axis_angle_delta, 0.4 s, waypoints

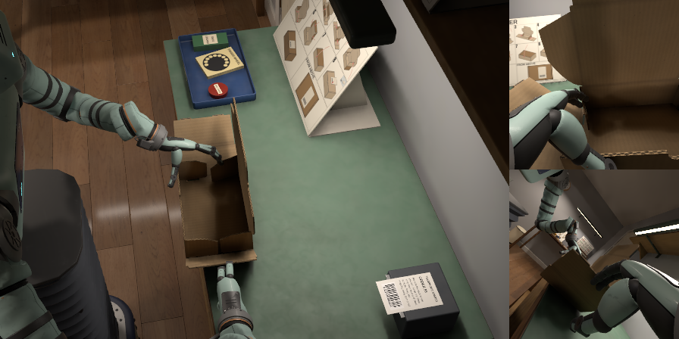R 475 -250 877, 7 64 -77, 8 76 64, 55, tips 13 5 105, 18 73 105, 3 73 105. L 457 74 853, 22 -60 -76, -95 -30 -4, 81, tips 13 24 95, 20 -104 94, 2 -105 95. Base. Camera 399 -1007 2095, 12 65 -75, 98 -19 -1

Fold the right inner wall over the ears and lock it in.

right position: 0.4 5.3 2.0; rotation: -0.45 0.05 0.89 1.2; thumb: 0.0 0.0 0.0; index: 0.0 0.0 0.0; middle: 0.0 0.0 0.0
left position: 0.0 0.0 -0.2; rotation: -0.28 0.73 -0.62 0.2; thumb: -0.1 -0.2 0.1; index: -0.2 0.1 0.1; middle: 0.1 0.2 0.1
base: 0.0 0.0 0.0
